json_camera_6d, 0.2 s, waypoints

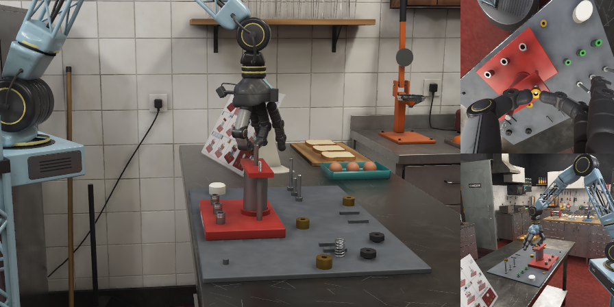R 57 -12 1481, 0 98 20, 53 -17 83, 10, tips 0 -20 159, 30 108 170, 0 14 161, -30 95 176. Base. Camera 465, 0 -98 -20
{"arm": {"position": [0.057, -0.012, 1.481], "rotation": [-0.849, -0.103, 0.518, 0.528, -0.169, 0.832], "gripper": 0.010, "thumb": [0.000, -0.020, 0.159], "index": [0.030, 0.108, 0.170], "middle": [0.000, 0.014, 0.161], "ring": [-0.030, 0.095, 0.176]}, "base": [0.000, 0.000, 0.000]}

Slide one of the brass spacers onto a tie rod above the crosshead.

{"arm": {"position": [0.057, -0.003, 1.483], "rotation": [-0.849, -0.101, 0.518, 0.528, -0.170, 0.832], "gripper": 0.000, "thumb": [0.000, -0.015, 0.156], "index": [0.030, 0.109, 0.170], "middle": [0.000, 0.007, 0.157], "ring": [-0.030, 0.096, 0.176]}, "base": [0.000, 0.000, 0.000]}
